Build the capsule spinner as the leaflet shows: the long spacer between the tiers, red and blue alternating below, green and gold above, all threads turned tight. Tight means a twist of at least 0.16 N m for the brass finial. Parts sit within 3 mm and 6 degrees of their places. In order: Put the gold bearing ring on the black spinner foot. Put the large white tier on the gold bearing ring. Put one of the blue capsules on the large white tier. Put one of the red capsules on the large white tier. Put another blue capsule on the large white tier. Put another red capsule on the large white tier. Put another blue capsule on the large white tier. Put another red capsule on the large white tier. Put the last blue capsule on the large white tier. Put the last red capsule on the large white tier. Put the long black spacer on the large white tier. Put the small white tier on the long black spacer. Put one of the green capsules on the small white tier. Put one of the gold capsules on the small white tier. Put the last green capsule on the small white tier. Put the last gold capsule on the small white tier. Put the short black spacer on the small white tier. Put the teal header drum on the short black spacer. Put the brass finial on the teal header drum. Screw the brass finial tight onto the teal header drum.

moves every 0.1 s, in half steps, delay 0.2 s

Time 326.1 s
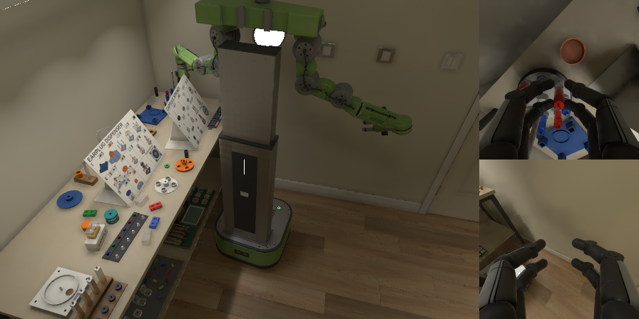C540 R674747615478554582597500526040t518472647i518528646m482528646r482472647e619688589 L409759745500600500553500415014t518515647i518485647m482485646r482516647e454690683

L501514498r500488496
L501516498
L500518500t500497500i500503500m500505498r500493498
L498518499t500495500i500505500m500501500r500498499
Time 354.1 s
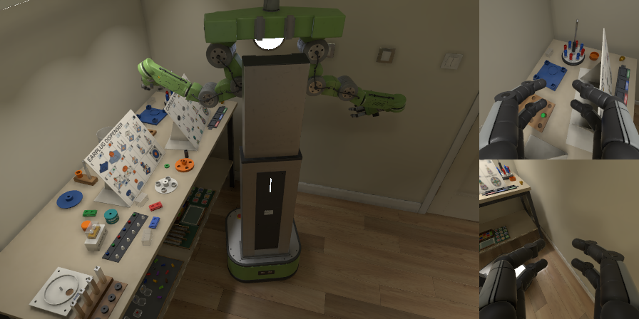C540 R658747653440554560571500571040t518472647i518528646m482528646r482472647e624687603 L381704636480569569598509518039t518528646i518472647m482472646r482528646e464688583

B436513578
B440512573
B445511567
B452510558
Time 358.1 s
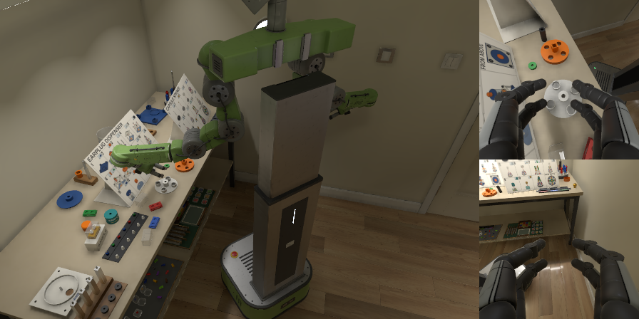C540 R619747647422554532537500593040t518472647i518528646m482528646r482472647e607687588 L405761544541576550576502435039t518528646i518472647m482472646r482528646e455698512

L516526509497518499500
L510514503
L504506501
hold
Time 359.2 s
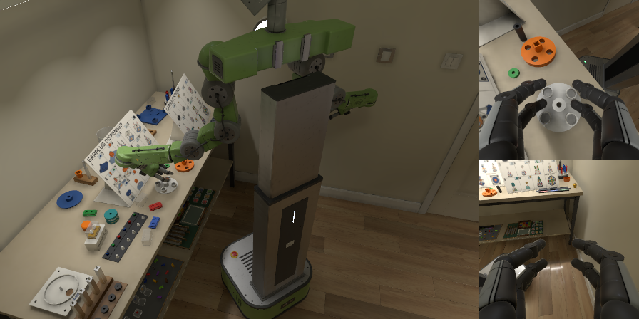C540 R619747647422554532537500593040t518472647i518528646m482528646r482472647e607687588 L410767546549577542566500425039t518528646i518472647m482472646r482528646e454701514

L499500498
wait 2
L501506497
L501514497
L501524497501502502500
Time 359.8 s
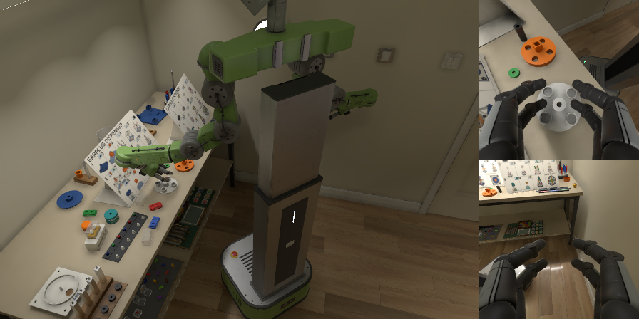C540 R619747647422554532537500593040t518472647i518528646m482528646r482472647e607687588 L410767546549577542566500425039t518528646i518472647m482472646r482528646e453701514

L499532498
L499534498
L501530497
L501520497
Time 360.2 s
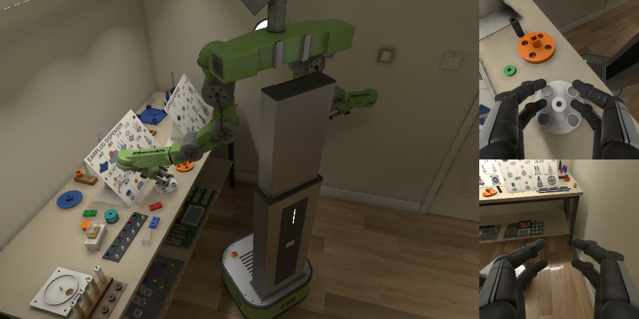C540 R619747647422554532537500593040t518472647i518528646m482528646r482472647e607687588 L410773546549577542565500424039t518528646i518472647m482472646r482528646e452703515

L499512498
hold
hold
hold
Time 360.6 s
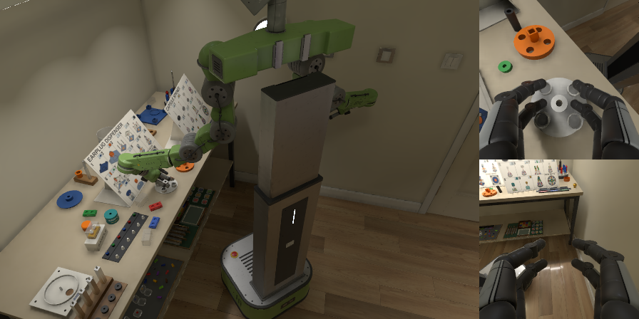C540 R619747647422554532537500593040t518472647i518528646m482528646r482472647e607687588 L410777545549577542565500424039t518528646i518472647m482472646r482528646e452704515

Lt500497500i500503500m500502500r500498500
Lt500495500i500505500m500505500r500496500
Li500505500r500496500
Lt500495500i500505500m500504500r500496500
Lt500495500i500505500m500504500r500496500
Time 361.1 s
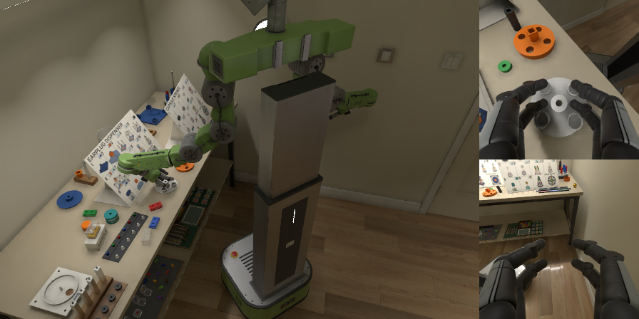C540 R619747647422554532537500593040t518472647i518528646m482528646r482472647e607687588 L410777546548577542565500424031t518524646i518476647m482476646r482525646e452704514

Lm500504500r500496500
Lt500499500i500501500m500501500r500499500
Lt500495498i500508497m500508498r500492498
Lt500490496i500515494m500515495r500486495
Lt500488495i500518493m500518493r500482493
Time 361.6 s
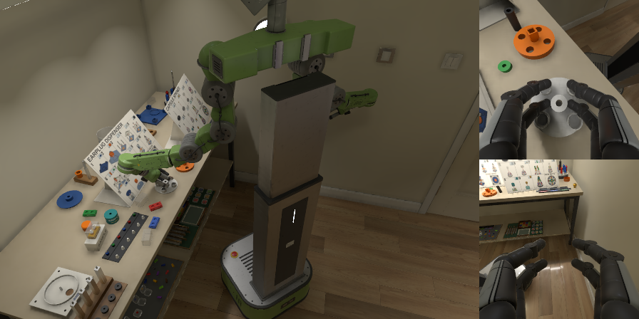C540 R619747647422554532537500593040t518472647i518528646m482528646r482472647e607687588 L410777546548577542565500424023t518519646i518480647m482479646r482521646e452704514

Lt500493497i500511496m500515494r500485494
Lt500508504i500489505m500500501r500499501
hold
hold
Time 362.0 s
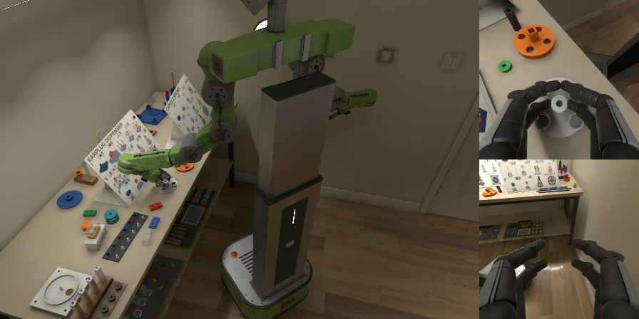C540 R619747647422554532537500593040t518472647i518528646m482528646r482472647e607687588 L410777546548577542565500424000t518509642i518495641m482482646r482519646e452705514

L501496497
L499488498502498499500t500501500i500498500r500497500
L496472499501494497500m500502500
L490456501499490498500m500503500r500496500
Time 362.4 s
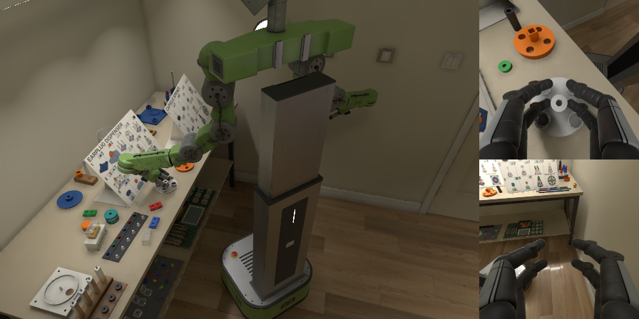C540 R619747647422554532537500593040t518472647i518528646m482528646r482472647e607687588 L410776545548577542565500424020t518518647i518482647m482480647r482521647e452704514

L479442505500480500500r500496499
L465434508500470500500m500504499
L457428511502462499500
L455428511501460497500
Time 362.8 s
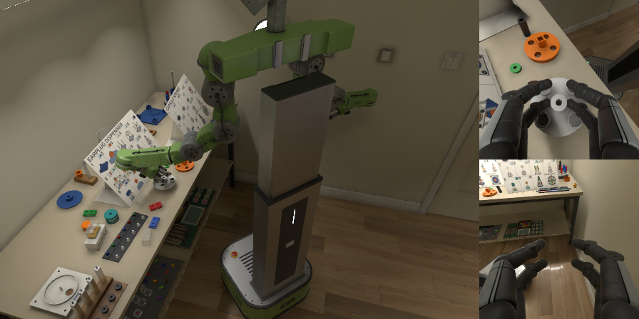C540 R619747647422554532537500593040t518472647i518528646m482528646r482472647e607687588 L406766547544577547573500432021t518518647i518481647m482479648r482520648e454700514

Re500498500 L455428509502460499500m500504498r500496498e505486496
L453428510500460500500m500505498
L455428511500460500500
L455428511502462499500
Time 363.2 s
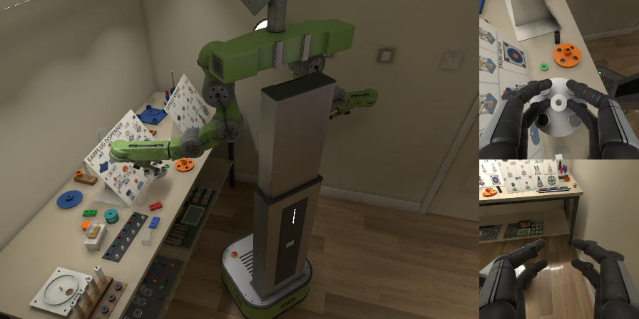C540 R619747647422554532537500593040t518472647i518528646m482528646r482472647e607687588 L396752549529577558589500455021t518518647i518481647m482480647r482520647e455696513

L455428511502460499500r500495498
L453428510500460500500m500505498
L455428509500460500500
L455428511502460499500
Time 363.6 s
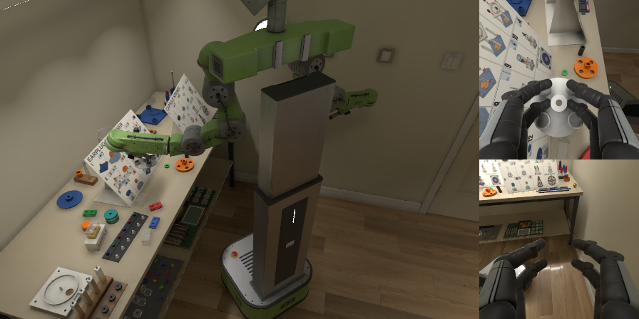C540 R619747647422554532537500593040t518472647i518528646m482528646r482472647e607687588 L386737552511577563598500483021t518518647i518481647m482480647r482520647e456692513

L455428511502460499500m500506498
L453428510500460500500r500494498
L455430509500460500500
L456434509501460502500
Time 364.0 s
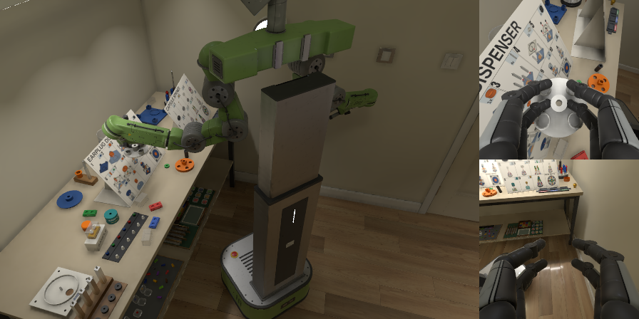C540 R619747647422554532537500593040t518472647i518528646m482528646r482472647e607687588 L376722555494576564599499511021t518519647i518481647m482480646r482520647e455688513

L462444507501460502500
L468458507500460500500
L475470507500460500500m500506499r500493499
L478478503501460502500
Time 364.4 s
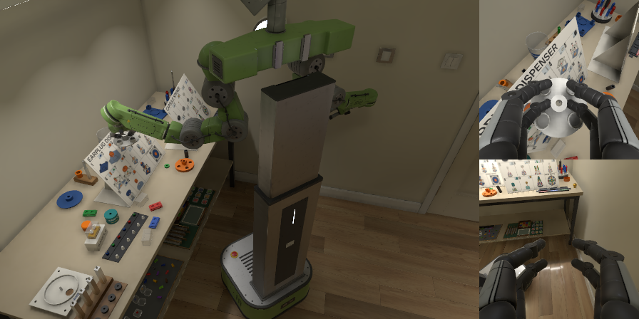C540 R619747647422554532537500593040t518472647i518528646m482528646r482472647e607687588 L367709557476577560592499539021t518519647i518481647m482480646r482520646e455686515

L480480503501460502500m500507499
L478480503500460500500r500493498
L478480503498460501500m500507498
L478480503498460501500
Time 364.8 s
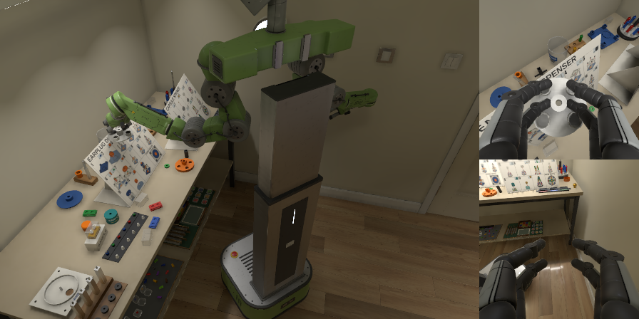C540 R619747647422554532537500593040t518472647i518528646m482528646r482472647e607687588 L362705558460576550577499564021t518519647i518481647m482480647r482519647e458686516

L477480502500460500500r500493497
L477480502500460500500m500507497
L480480503501460502500m500508497
L480478503501460502500r500492497
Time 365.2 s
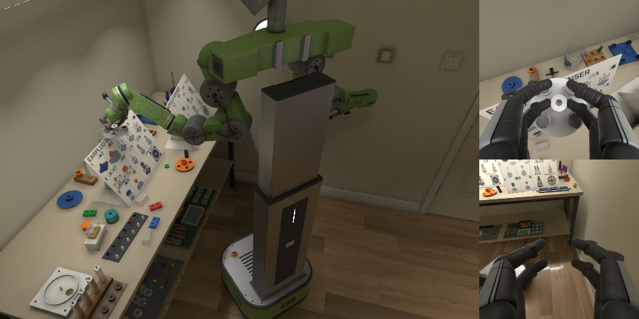C540 R619747647422554532537500593040t518472647i518528646m482528646r482472647e607687588 L357701558448577536556499583021t518519647i518481647m482480647r482519647e457684519

L480480503500462500500
L480480503498464501500
L484486501498470501500
L489490500500478500500
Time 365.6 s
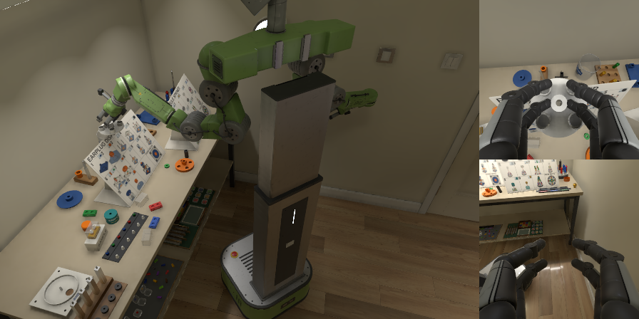C540 R619747647422554532537500593040t518472647i518528646m482528646r482472647e607687588 L352697559439577520531499595021t518519647i518481647m482481647r482520647e455682523

L496494499
hold
Lr500491498
hold
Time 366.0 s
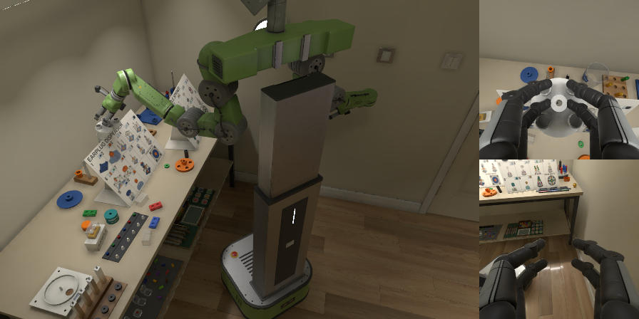C540 R619747648422554532537500593040t518472647i518528646m482528646r482472647e607687588 L350695559437577512518500598021t518519647i518481647m482481647r482520647e453680525

hold
Lr500491497
Lm500508498
B503501494
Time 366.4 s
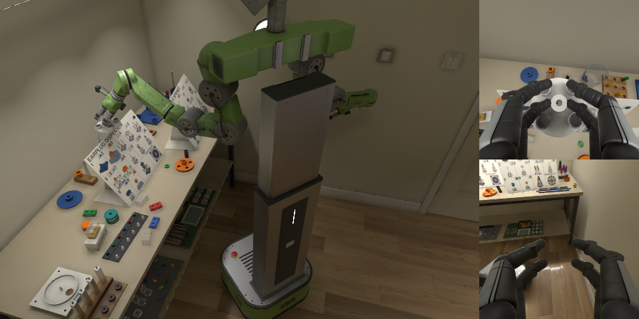C540 R619747647422554532537500593040t518472647i518528646m482528646r482472647e607687588 L350695559437577512518500598021t518519647i518481647m482481647r482519647e453680525

Lr500491497 B508503483
Lm500509497r500491497 B515506470
L496502501 B521508458
B526509447
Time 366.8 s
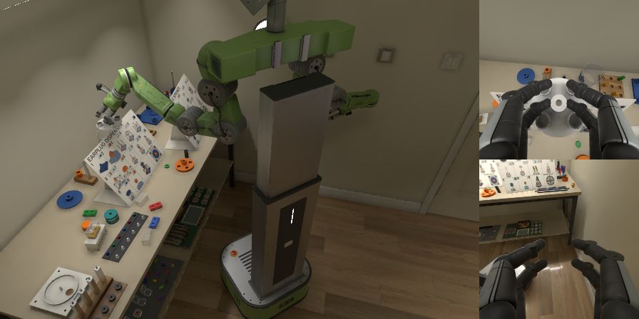C540 R623747645423553535541500591040t518472647i518528646m482528646r482472647e608687587 L350694569438577515523499597021t518519647i518481647m482480647r482519647e451680530

B530510438
B534511431
Lm500510497 B538512425
B540512420
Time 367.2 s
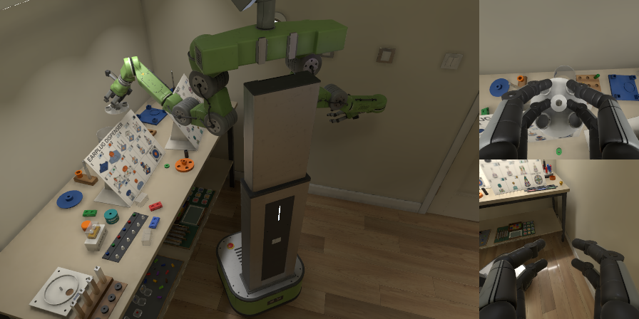C540 R632747637430554548556500583040t518472647i518528646m482528646r482472647e608687583 L351695609441577525539499592021t518519647i518481647m482481647r482519647e444680553

Lr500490496 B540513418
B540513419
B539512422
B537511426
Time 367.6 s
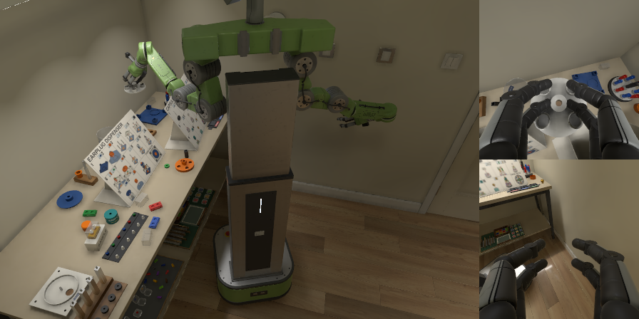C540 R644747624443554562574500567040t518472647i518528646m482528646r482472647e608687576 L364695661449577538559500581021t518519647i518481647m482481647r482519646e442680585

B533511432
B529510440
Lr500490497 B524508450
B519506461
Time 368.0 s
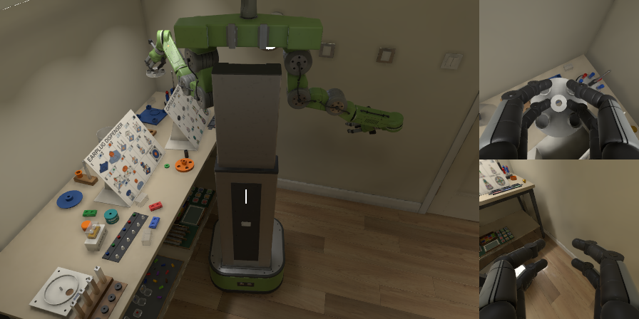C540 R652747611457554572586500551040t518472647i518528646m482528646r482472647e607687571 L384695703457577547574500567021t518519647i518481647m482481647r482519646e446680613

Lm500511496 B513505473
B507503486
hold
hold
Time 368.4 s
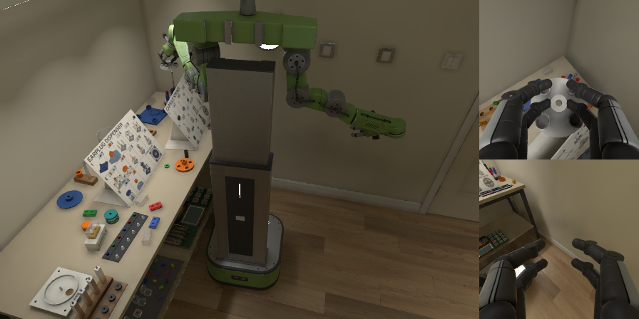C540 R654747605463554576590500544040t518472647i518528646m482528646r482472647e606687568 L396695719461577551579500561021t518519647i518481647m482481647r482519647e449680624

hold
hold
hold
hold
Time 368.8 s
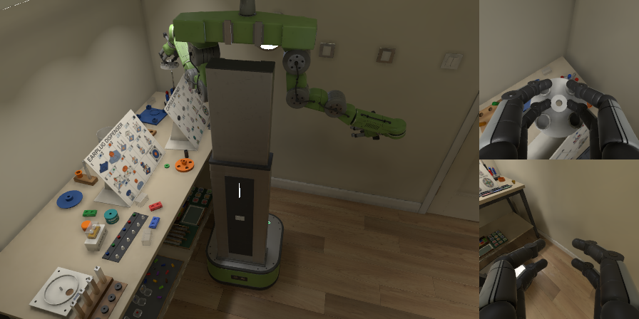C540 R654747604463554576590500544040t518472647i518528646m482528646r482472647e606687568 L395695718461577551579499561021t518519647i518481647m482481646r482519647e449680624

Lr500489497
hold
hold
hold
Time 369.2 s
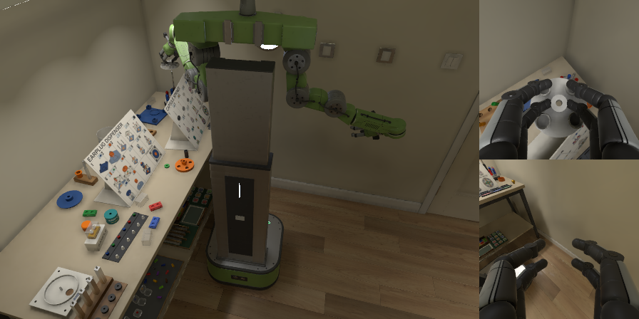C540 R654747605463554576590500544040t518472647i518528646m482528646r482472647e606687569 L395695719461577551579500561021t518519647i518481647m482481646r482519647e449680624

hold
Lm500511497
Lr500488496
L502504505500498500500
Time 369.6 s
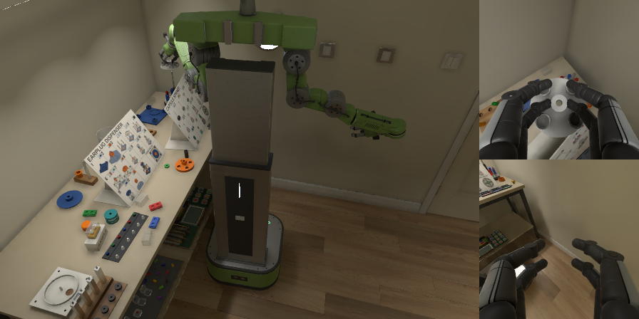C540 R654747605463554576590500544040t518472647i518528646m482528646r482472647e606687569 L395695719461577551579500561021t518519647i518481647m482481646r482519647e449680624

L505514516500494500500
L511528534500486500500e504508525
Re500500500 L518542554500480500500e506510542
L526552565500476500500
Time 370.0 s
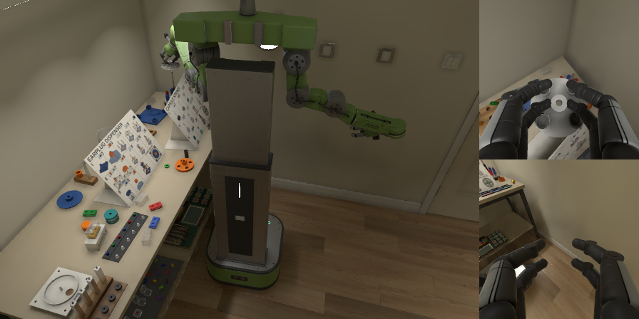C540 R654747604463554576590500544040t518472647i518528646m482528646r482472647e606687569 L397698722459577549576500565021t518519647i518481647m482481647r482519647e449681627

L529558564500476500500
L526552548502478501500
L520538529501484503500r500488495
L514522512502490501500
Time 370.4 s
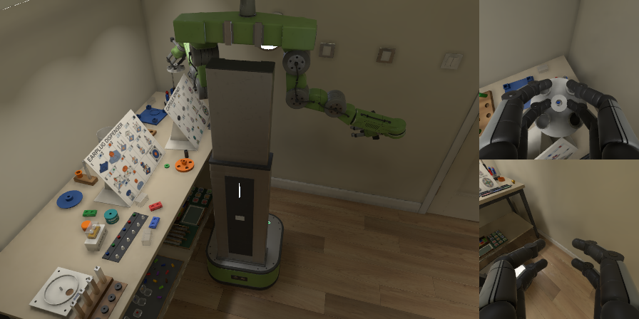C540 R654747605463554576590500544040t518472647i518528646m482528646r482472647e606687569 L402709735451577541565500576021t518519647i518481647m482481647r482519647e451681637

L508510502
L501502498r500488496
hold
hold
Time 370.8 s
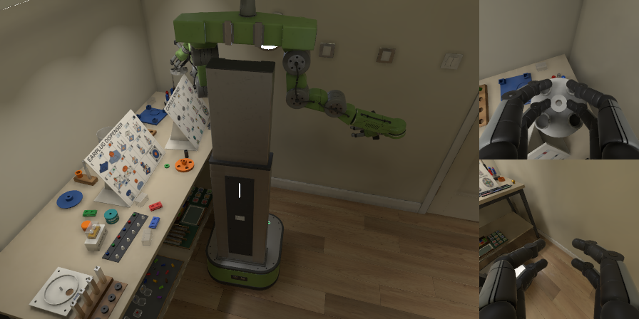C540 R654747604463554576590500544040t518472647i518528646m482528646r482472647e606687568 L404712737449577539561500579021t518519647i518481647m482481647r482519646e453682639

L496500500e501488498
Re502494501 L487500507e496486507
L476500514499500502500m500511496
L460502526
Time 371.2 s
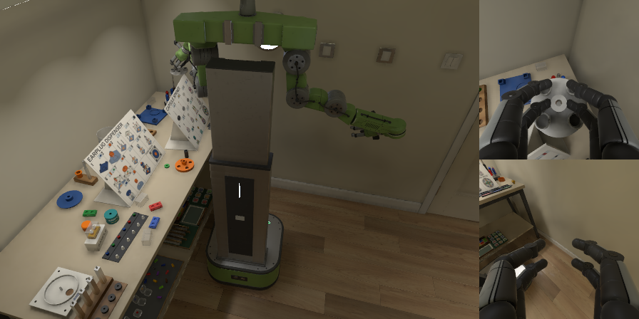C540 R655747605463554576590500544040t518472647i518528646m482528646r482472647e607686568 L403713738449577539561500579021t518519647i518481647m482481647r482519646e452680639

L448502536501500503500m500512496
L447504539
L452506533
L471504520
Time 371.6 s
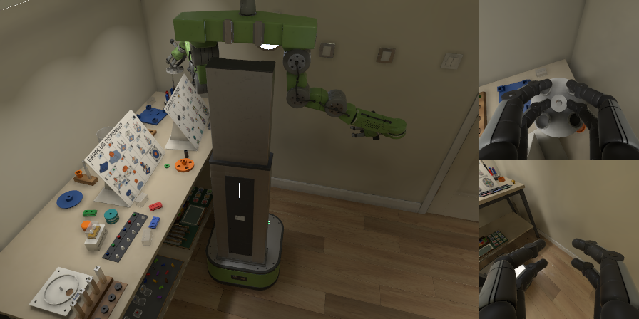C540 R654747605463554576590500544040t518472647i518528646m482528646r482472647e607686568 L394714744448576539561501579021t518519647i518481647m482481647r482519646e448677647

L484506507
L496512500
L499520497
L499532497499500502500m500512495
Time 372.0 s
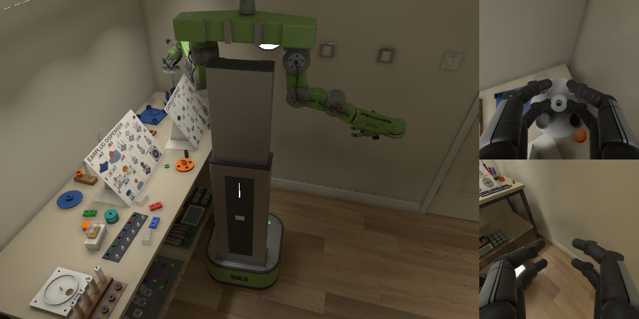C540 R654747605463554576590500544040t518472647i518528646m482528646r482472647e606686568 L390716748448576539561501579021t518519647i518481647m482481647r482519646e445676650

L498546499
L498564499
L499578497r500487496
L499586497m500512496
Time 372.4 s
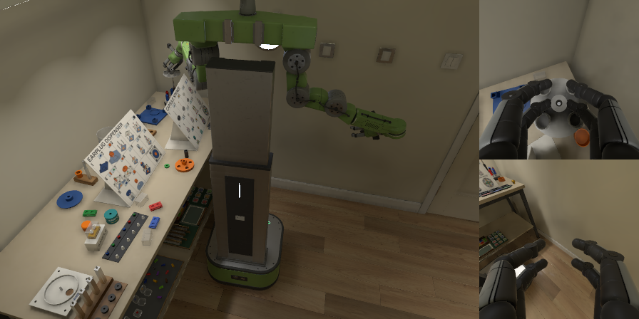C540 R654747605463554576590500544040t518472647i518528646m482528646r482472647e606686568 L390725748447576538561502579021t518519647i518481647m482481646r482519646e446679650

L499584497
L499570497
L499554497
L499532497r500487496
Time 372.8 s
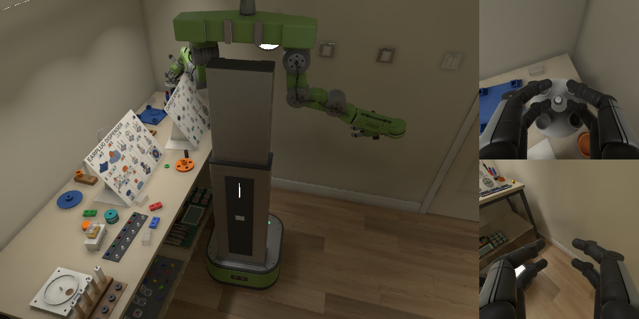C540 R654747605463554576590500544040t518472647i518528646m482528646r482472647e606686568 L390742748447576538561502579021t518519647i518481647m482481646r482519647e445684651

L499516497t500503500i500497500m500509497r500490497
Lt500509500i500492500m500502498r500496498
Lt500509500i500491500m500500498r500499498
Lm500499498r500500498
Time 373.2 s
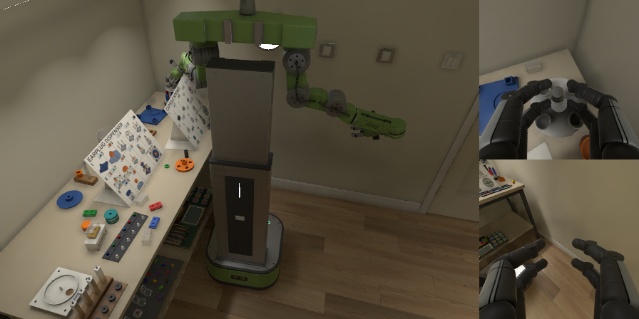C540 R654747605463554576590500544040t518472647i518528646m482528646r482472647e606686568 L390747748447576539561502579027t518522647i518479647m482481646r482519647e445685651

Lm500498499r500502498
Lm500497500r500503499
Lm500496501r500504500
Lm500495502r500506502
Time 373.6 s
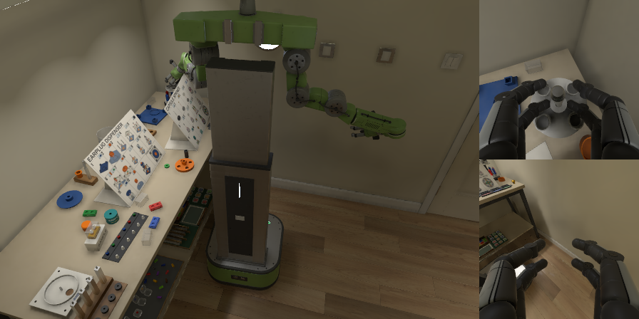C540 R654747605463554576590500544040t518472647i518528646m482528646r482472647e606686568 L390747748447576539561502579040t518528647i518472647m482478645r482521644e445685651

Lm500495502r500505502
Lr500504502
hold
L499498497r500501500
